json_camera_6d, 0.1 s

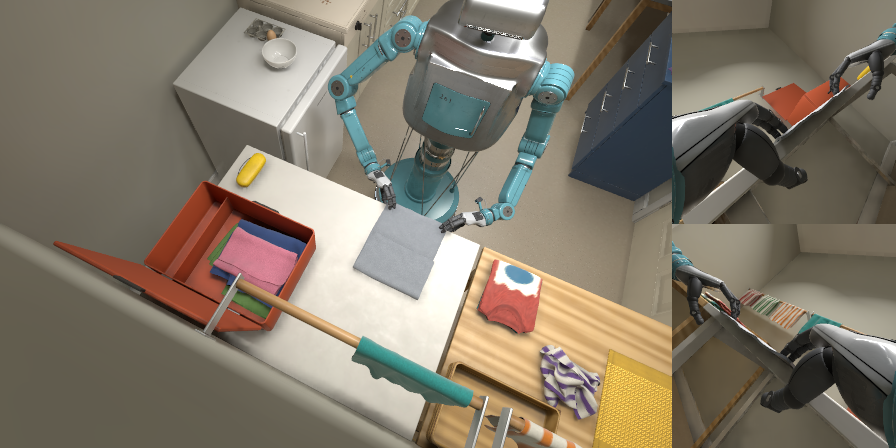R 206 -77 1460, 24 94 23, 20 18 -96, 63, tips 15 8 124, 21 86 125, 4 87 126. L 419 21 1420, -77 49 41, 54 15 83, 63, tips 15 -8 124, 21 -87 125, 4 -86 125. Base. Camera 1278, 2 -41 -91
{"right": {"position": [0.206, -0.077, 1.460], "rotation": [0.949, -0.279, 0.149, 0.205, 0.184, -0.961], "gripper": 0.063, "thumb": [0.015, 0.008, 0.124], "index": [0.021, 0.086, 0.125], "middle": [0.004, 0.087, 0.126]}, "left": {"position": [0.419, 0.021, 1.420], "rotation": [-0.348, -0.857, 0.381, 0.538, 0.150, 0.829], "gripper": 0.063, "thumb": [0.015, -0.008, 0.124], "index": [0.021, -0.087, 0.125], "middle": [0.004, -0.086, 0.125]}, "base": [0.000, 0.000, 0.000]}

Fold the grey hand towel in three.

{"right": {"position": [0.208, -0.076, 1.463], "rotation": [0.949, -0.281, 0.144, 0.182, 0.115, -0.977], "gripper": 0.062, "thumb": [0.015, 0.009, 0.124], "index": [0.021, 0.084, 0.125], "middle": [0.005, 0.085, 0.125]}, "left": {"position": [0.419, 0.019, 1.424], "rotation": [-0.348, -0.857, 0.380, 0.486, 0.182, 0.855], "gripper": 0.062, "thumb": [0.015, -0.008, 0.124], "index": [0.021, -0.084, 0.126], "middle": [0.005, -0.084, 0.125]}, "base": [0.000, 0.000, 0.000]}
